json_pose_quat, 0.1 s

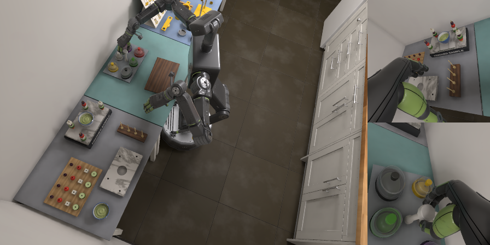R 553 -207 124, -1 0 -100, 77 64 -1, 27, tips 13 27 124, 24 68 125, 7 69 125, -9 40 61, -21 40 55. L 292 368 386, 0 -1 -100, -98 -19 0, 96, tips 15 12 123, 21 -106 124, 4 -106 125, -13 -107 122, -28 -104 102. Base. Camera 278 1006 1593, -11 -41 -91, -99 -2 12
{"right": {"position": [0.553, -0.207, 0.124], "rotation": [0.007, -0.422, -0.906, 0.002], "gripper": 0.027, "thumb": [0.013, 0.027, 0.124], "index": [0.024, 0.068, 0.125], "middle": [0.007, 0.069, 0.125], "ring": [-0.009, 0.040, 0.061], "little": [-0.021, 0.040, 0.055]}, "left": {"position": [0.292, 0.368, 0.386], "rotation": [0.004, 0.773, -0.635, 0.002], "gripper": 0.096, "thumb": [0.015, 0.012, 0.123], "index": [0.021, -0.106, 0.124], "middle": [0.004, -0.106, 0.125], "ring": [-0.013, -0.107, 0.122], "little": [-0.028, -0.104, 0.102]}, "base": [0.000, 0.000, 0.000]}

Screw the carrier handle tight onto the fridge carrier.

{"right": {"position": [0.552, -0.205, 0.123], "rotation": [0.007, -0.548, -0.836, 0.001], "gripper": 0.012, "thumb": [0.020, 0.056, 0.113], "index": [0.022, 0.052, 0.120], "middle": [0.006, 0.053, 0.119], "ring": [-0.010, 0.040, 0.058], "little": [-0.021, 0.041, 0.053]}, "left": {"position": [0.293, 0.368, 0.386], "rotation": [0.004, 0.773, -0.635, 0.003]}}
